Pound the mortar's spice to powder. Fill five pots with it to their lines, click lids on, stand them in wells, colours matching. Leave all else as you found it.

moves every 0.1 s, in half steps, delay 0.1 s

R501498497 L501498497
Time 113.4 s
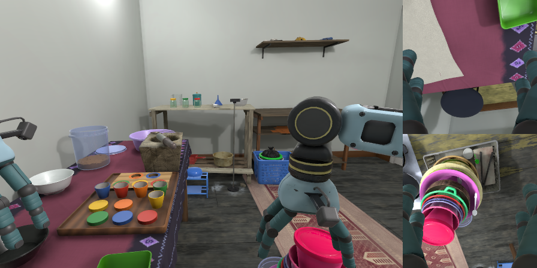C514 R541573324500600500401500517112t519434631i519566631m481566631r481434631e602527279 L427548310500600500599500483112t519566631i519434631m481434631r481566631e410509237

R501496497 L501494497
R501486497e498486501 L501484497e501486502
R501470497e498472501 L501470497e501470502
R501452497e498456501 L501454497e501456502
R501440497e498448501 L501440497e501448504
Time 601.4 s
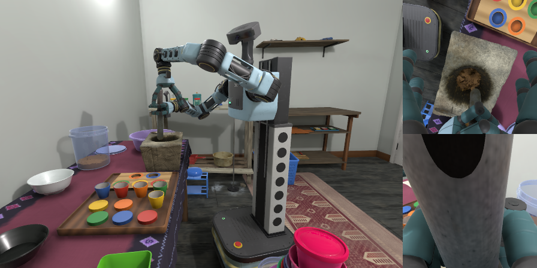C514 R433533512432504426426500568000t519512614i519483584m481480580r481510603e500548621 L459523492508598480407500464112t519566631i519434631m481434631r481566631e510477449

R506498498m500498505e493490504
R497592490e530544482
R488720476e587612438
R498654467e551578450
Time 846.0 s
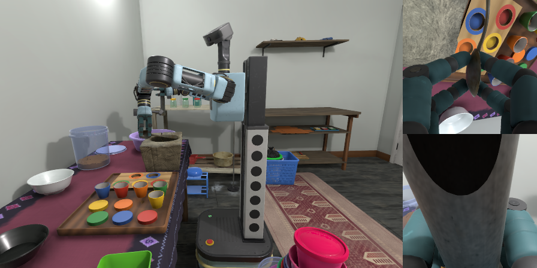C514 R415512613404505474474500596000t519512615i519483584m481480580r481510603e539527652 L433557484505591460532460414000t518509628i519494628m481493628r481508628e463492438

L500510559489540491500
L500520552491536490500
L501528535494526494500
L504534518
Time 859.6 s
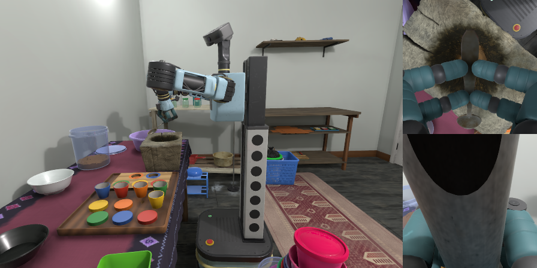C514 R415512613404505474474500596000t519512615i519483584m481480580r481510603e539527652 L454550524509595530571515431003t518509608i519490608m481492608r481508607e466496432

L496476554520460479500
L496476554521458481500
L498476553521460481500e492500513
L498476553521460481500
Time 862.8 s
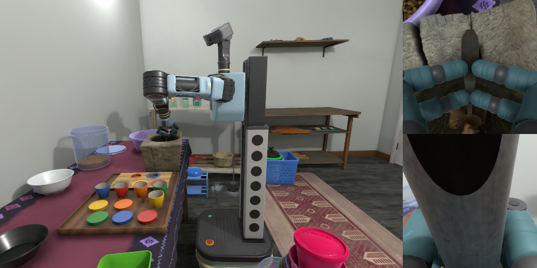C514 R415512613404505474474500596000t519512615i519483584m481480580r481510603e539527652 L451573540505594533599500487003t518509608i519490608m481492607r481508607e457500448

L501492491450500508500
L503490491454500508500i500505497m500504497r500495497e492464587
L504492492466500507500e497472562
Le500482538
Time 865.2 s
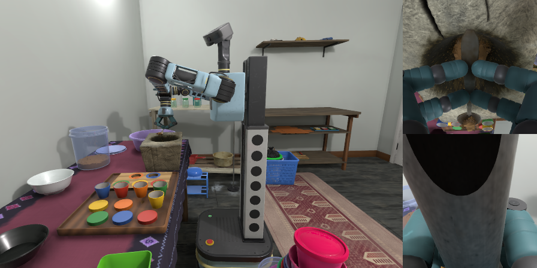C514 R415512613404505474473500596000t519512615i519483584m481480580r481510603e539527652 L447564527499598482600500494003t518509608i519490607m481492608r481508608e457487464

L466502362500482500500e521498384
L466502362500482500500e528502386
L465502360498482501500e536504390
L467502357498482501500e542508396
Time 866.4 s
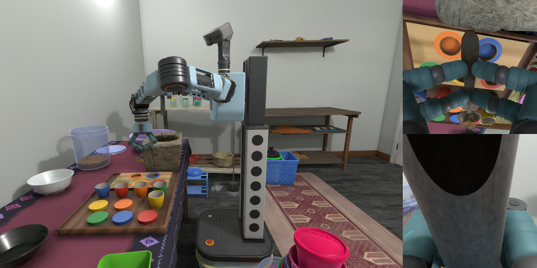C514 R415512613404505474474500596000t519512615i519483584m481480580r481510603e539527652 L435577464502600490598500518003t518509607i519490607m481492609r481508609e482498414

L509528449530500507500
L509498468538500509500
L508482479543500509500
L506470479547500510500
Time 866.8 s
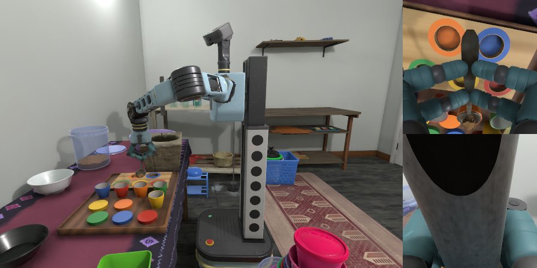C514 R415512613404505474474500596000t519512615i519483584m481480580r481510603e539527652 L435579458498599510598500518003t518509607i519490607m481492609r481508609e494504406

L505466477547500510500
L505462475549500509500
L507460475547500508500
L507460475549500509500
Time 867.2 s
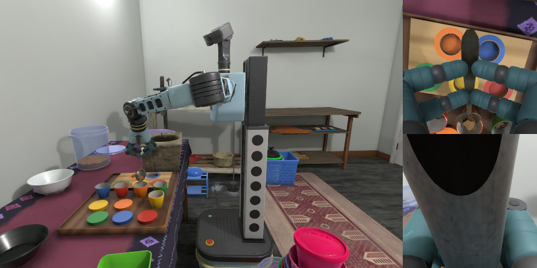C514 R415512613404505474474500596000t519512615i519483584m481480580r481510603e539527652 L436573455493593536598500518003t518509607i519490607m481492609r481508609e507508401

L508462472549500509500
L508466466549500509500
L509468457549498509500
L510470453547500508500
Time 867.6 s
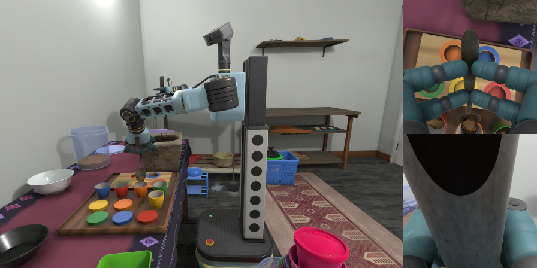C514 R415512613404505474474500596000t519512615i519483584m481480580r481510603e539527652 L437567451489579560598500518003t518509607i519490607m481492609r481508609e517511400

L511470450547500510500
L511472450549500509500
L512470452547500508500
L510460459538500507500
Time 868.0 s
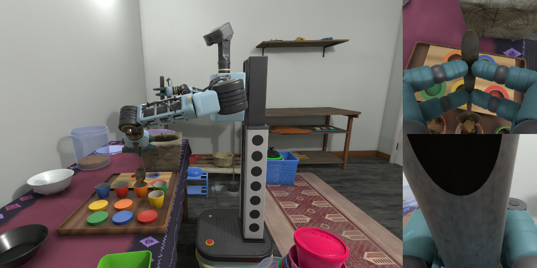C514 R415512613404505474474500596000t519512615i519483584m481480580r481510603e539527652 L438562443485559579598500518003t518509607i519490607m481492609r481508609e521512400

L513444469527500506500e511510501
L530422476516500503500e539518502
L553406481e561528506
L573404485e573536510
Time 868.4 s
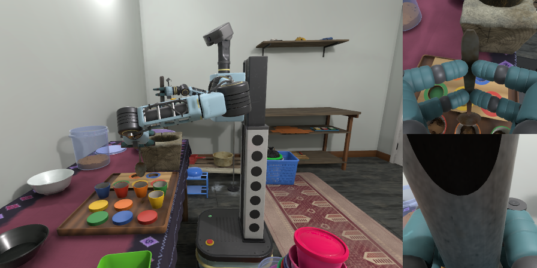C514 R415512613404505474474500596000t519512615i519483584m481480580r481510603e539527652 L442551439484549586598500519003t518509607i519490607m481492609r481508609e527515400

L582416488
L565444492
L539470496
hold
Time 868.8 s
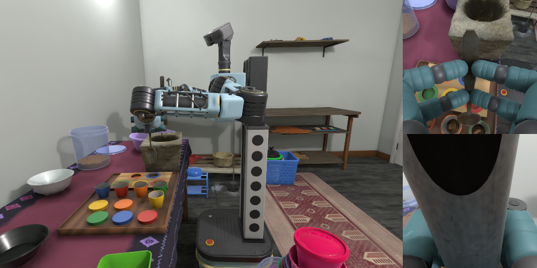C514 R416512613404505474474500596000t519512615i519483584m481480580r481510603e539527652 L452540437483549586598501519003t518509607i519490607m481492609r481508609e537520402

hold
hold
hold
L499478530489502499500
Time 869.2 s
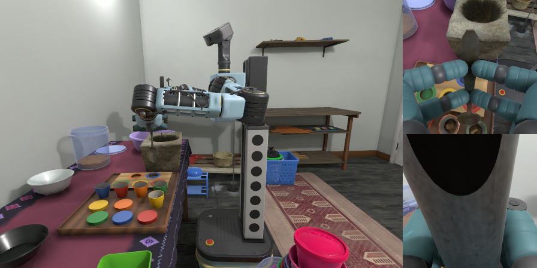C514 R415512613404505474474500596000t519512615i519483584m481480580r481510603e539527652 L453539437484548586598500518003t518509607i519490607m481492609r481508609e537520402

L492458561478502497500
L490452594466508500500
L492460606464516505500
L498482606466524513500
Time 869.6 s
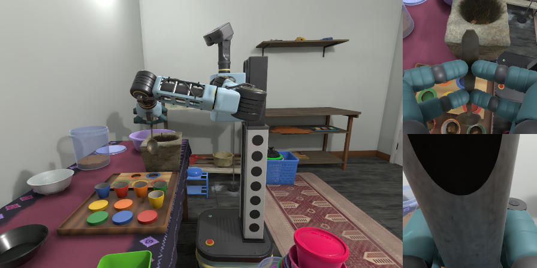C514 R415512613404505474474500596000t519512615i519483584m481480580r481510603e539527652 L451533450488562578599502514003t518509607i519490607m481492609r481508609e532516401

L505500599471530516500
L507514592475534519500
L508518590476536518500
L510522589476538518500
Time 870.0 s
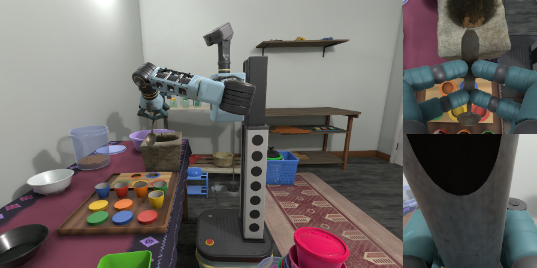C514 R415512613404505474474500596000t519512615i519483584m481480580r481510603e539527652 L451535466495573568599512495003t518509607i519490607m481492609r481508609e523512400

L510522589476538518500
L508522590477538520500
L507522588477536520500
L510522589477536520500e409454523
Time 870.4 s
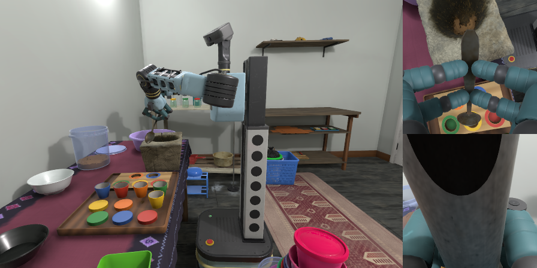C514 R415512613404505474474500596000t519512615i519483584m481480580r481510603e539527652 L452539481501582558594519472003t518509607i519490607m481492609r481508609e510506401

L510522589475536519500
L509522587475538519500
L509522587475538519500
L510522589477536520500
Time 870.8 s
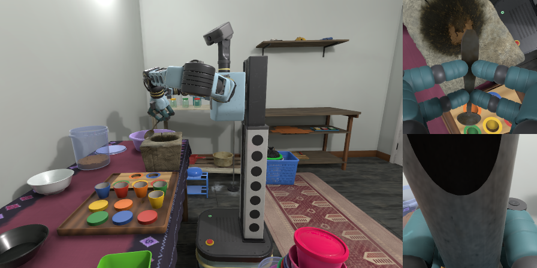C514 R415512613404505474474500596000t519512615i519483584m481480580r481510603e539526652 L453543495503590544583522449003t518509607i519490607m481492609r481508609e494498407

L510522589477536520500e399448577
L510522589477536520500e402448588
L510522589476536518500e407448602
L510522589476538518500
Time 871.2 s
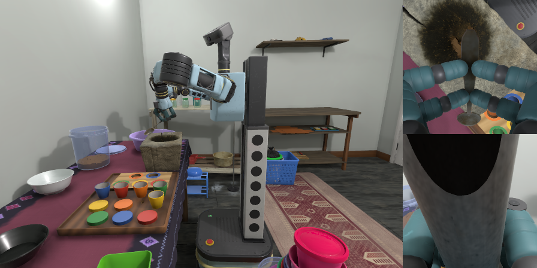C514 R415512613404505474474500596000t519512615i519483584m481480580r481510603e539527652 L454547510501595531569522431003t518509607i519490607m481492609r481508609e477489420

L509522587476538518500
L509524587477536520500
L509524587477536520500
L510524589477536520500e452474637
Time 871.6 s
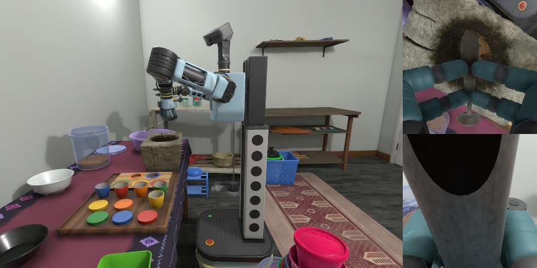C514 R415512613404505474474500596000t519512615i519483584m481480580r481510603e539527652 L455551525496598517550516415003t518509607i519490607m481492609r481508609e465484440

L510522589476538518500e463478640
L510522589476538518500e474484643
L509528587477536520500
L509546581479534519500
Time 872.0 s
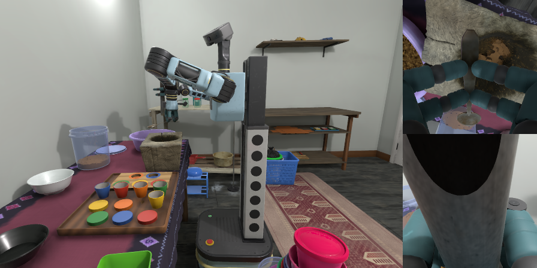C514 R415512613404505474474500596000t519512615i519483584m481480580r481510603e539527652 L456555540489599504530508405003t518509607i519490607m481492609r481508609e459481463

L508564571480530517500
L505576549487522513500
L504574526
L502554508
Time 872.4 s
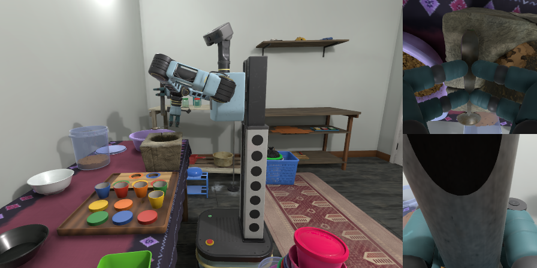C514 R415512614404505474474500596000t519512615i519483584m481480580r481510603e539527652 L456567550482598497516500401003t518509607i519490607m481492609r481508609e458485479

hold
hold
hold
hold
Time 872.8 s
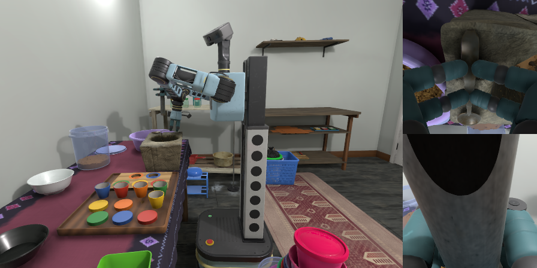C514 R415512613404505474474500596000t519512615i519483584m481480580r481510603e539527652 L456571550481598498515500401003t518509607i519490607m481492609r481508608e458487481

Lt500497499i500505498
Lt500501500i500501499m500500498r500500498
Lt500508501i500493501m500492500r500508500
Lt500512502i500488502m500487501r500514501
Lt500512502i500487502m500487501r500514501
Li500492501r500509501
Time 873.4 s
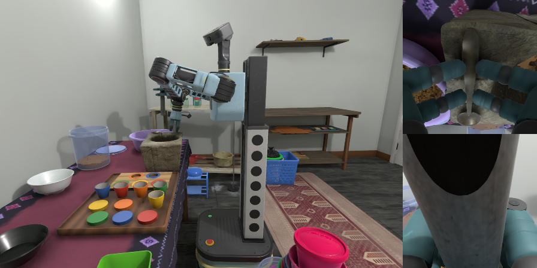C514 R415512613404505474474500596000t519512615i519483584m481480580r481510603e539527652 L456571550481598498515500401018t518517609i519484609m481484609r481516609e458487481

Lt500503500r500504500
hold
hold
hold
L503470497e506484500
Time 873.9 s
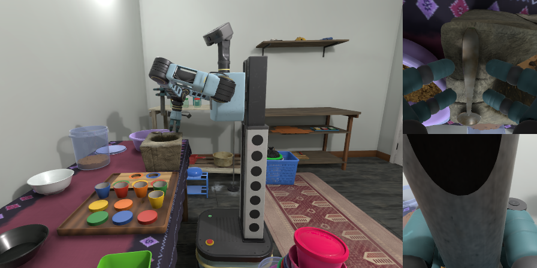C514 R415512613404505474474500596000t519512615i519483584m481480580r481510603e539527652 L456571550481598498515500401028t518522609i519478609m481478609r481522609e458487481

L503440497e510470493
L504416499
L503414497
L503436497
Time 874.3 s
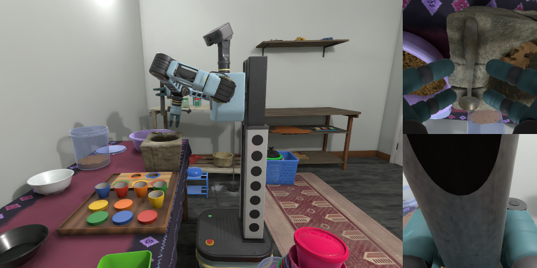C514 R415512613404505474474500596000t519512615i519483584m481480580r481510603e539527652 L456560550481598498515501401028t518522609i519478609m481478609r481522609e460482478

hold
hold
hold
hold
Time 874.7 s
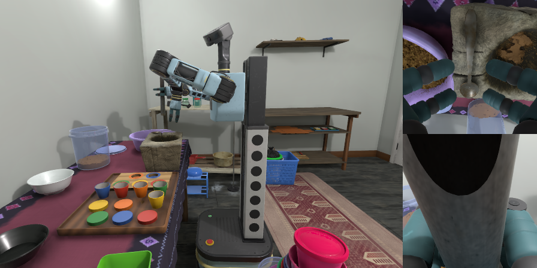C514 R415512613404505474474500596000t519512615i519483584m481480580r481510603e539527652 L456556550481598498515500401028t518522609i519478609m481478609r481522609e460480477

hold
Lt500505507i500495507m500495507r500505507
Lt500518517i500481518m500481518r500519518
Lt500532521i500466522m500466522r500534522
Lt500536515i500465516m500465516r500535516
Li500471507m500471507r500529507
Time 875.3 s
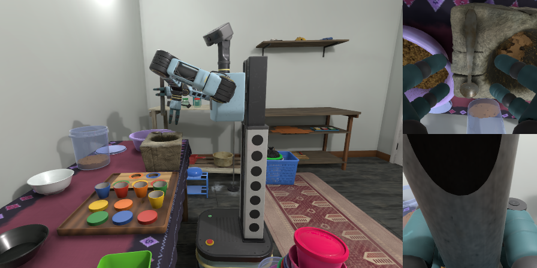C514 R415512613404505474474500596000t519512615i519483584m481480580r481510603e539527652 L456556550481598498515500401072t518545629i519457628m481457628r481543628e460480478

hold
Lt500506500
hold
L499498492500498500500t500496500i500505500m500506500r500494500
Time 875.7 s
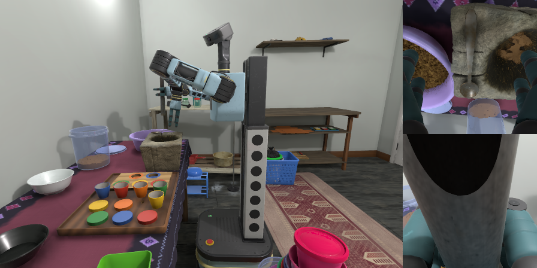C514 R415512613404505474474500596000t519512615i519483584m481480580r481510603e539527652 L456556550481598498515500401112t518566631i519434631m481434631r481566631e460480478

L490498461500490500500t500488500i500512500m500512500r500489500
L480498425501480497500r500489500
L469498390503470497500t500490499i500510499m500510499r500490499e500492401
L463498373505466496500t500490499i500510499m500510499r500490499e507492386
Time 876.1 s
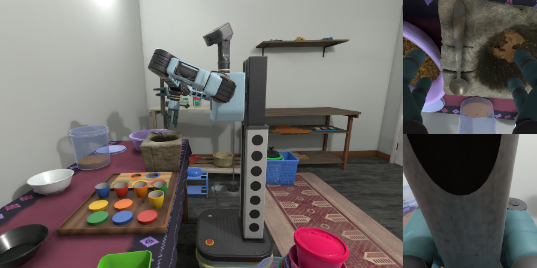C514 R415512614404505474473500596000t519512615i519483584m481480580r481510603e539527652 L453555541483598497524501403092t518554632i519446632m481446631r481554632e460480468

L463500365503462497500t500489500i500510500m500511500r500490500
L462498363503462497500t500488500i500511500m500512500r500489500
L462498363503462497500t500499500i500501500m500502500r500499500
L460498364503462497500t500496500i500506500m500507500r500493500e540514384
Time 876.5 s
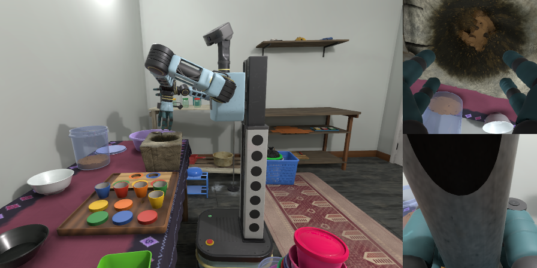C514 R415512613404505474473500596000t519512615i519483584m481480580r481510603e539527652 L446555519485599496544503410069t518542631i519456631m481457631r481544631e463480447

L460500362503462497500t500496500r500496500e547516392
L460500362503462495500t500495500m500505500e553518397
L462500361501462496500i500504500m500503500r500496500
L462498361501462496500t500498500i500504500m500505500r500496500
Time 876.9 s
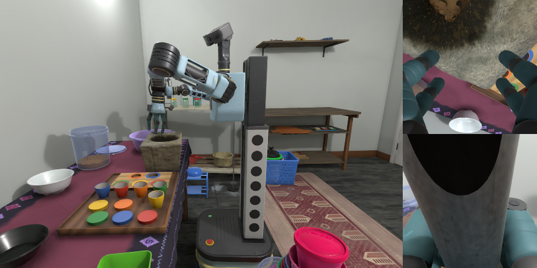C514 R415512613404505474473500596000t519512615i519483584m481480580r481510603e539526652 L439556497489599496562504422063t518538631i519460631m481461631r481540631e472483429

L462498363501462497500t500494499i500510499m500510499r500490499
L460500362503460497500t500498500i500502500m500503500r500498500
L460500362503462497500t500501500m500498500r500501500e560532439
L459500360501462497500i500497500e557528448
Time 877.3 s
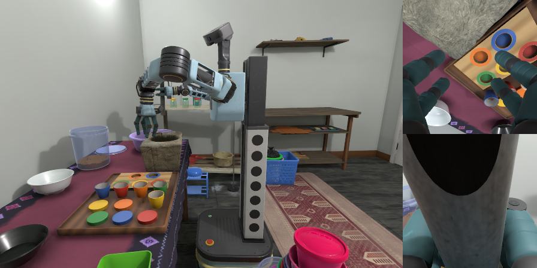C514 R415512613404505474474500596000t519512615i519483584m481480580r481510603e539527652 L433556475492600496578504437055t518536631i519465631m481466631r481535631e482489416

L460502362501462497500r500502500e550526459
L462508361501462497500e543530465
L462516363503462497500e533534473
L462526363503462497500e523534480
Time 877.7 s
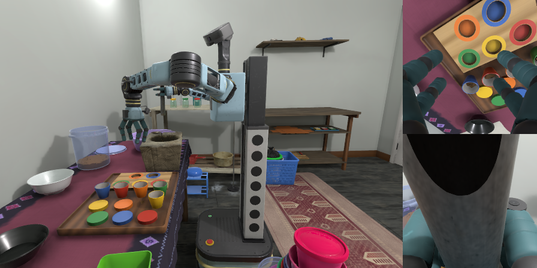C514 R415512613404505474474500596000t519512615i519483584m481480580r481510603e539527652 L426557454495600497589504455059t518538631i519463631m481463631r481537631e491494409

L463536365501462497500e513530487
L462546369501464497500
L463556373501466497500
L465564377501466497500
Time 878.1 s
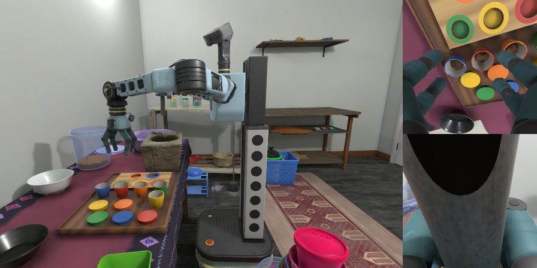C514 R415512613404505474474500596000t519512615i519483584m481480580r481510603e539527652 L419564433498600499597502474059t518538631i519463631m481463631r481537631e493499407

L466570381501468497500
L468574382500468500500
L468572388500470500500
L472566400500472500500
